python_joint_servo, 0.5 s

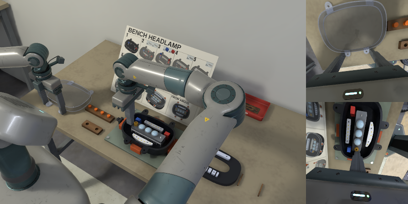R joints 109 5 -96 103 -73 81 -1, 482 96 59, 0 0 -100, -99 -11 0, 0. L joints 128 87 -119 137 98 -94 56, 366 431 14, 0 -1 -100, 10 -99 1, 98. Torso joints 559. Camera -14 -396 840, 57 44 -70, 63 -78 2
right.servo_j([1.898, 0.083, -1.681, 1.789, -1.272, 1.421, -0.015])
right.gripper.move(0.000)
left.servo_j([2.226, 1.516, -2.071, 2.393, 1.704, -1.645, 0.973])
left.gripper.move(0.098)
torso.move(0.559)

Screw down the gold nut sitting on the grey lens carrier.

right.servo_j([1.886, 0.105, -1.685, 1.754, -1.278, 1.435, -0.069])
left.servo_j([2.226, 1.513, -2.070, 2.394, 1.704, -1.643, 0.977])
left.gripper.move(0.087)
